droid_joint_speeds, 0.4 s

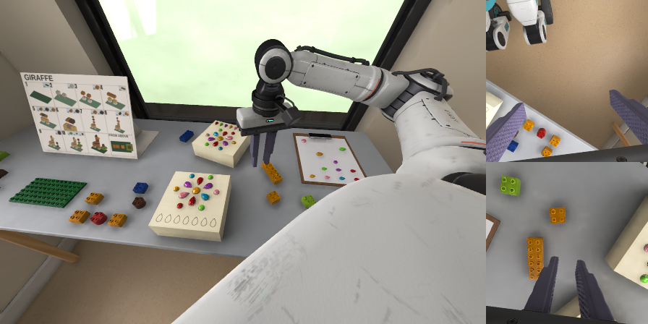R joints 86 68 -73 122 95 -101 76, 373 -295 121, 1 0 -100, 37 93 1, 27. L joints 132 61 -94 110 -58 113 -125, 344 289 299, 0 0 -100, 0 100 0, 128. Torso joints 235. Base. Head -37 46. Camera 134 -49 465, 55 -42 -72, -61 -80 0

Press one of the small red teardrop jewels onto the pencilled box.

[-0.16, 1.01, 0.07, 0.26, 0.05, 0.16, -0.45, 0.79, 0.00, 0.00, 0.00, 0.00, 0.00, 0.00, 0.00, 0.00, 0.000, 0.000, 0.000, 0.000, 0.00, 0.00]
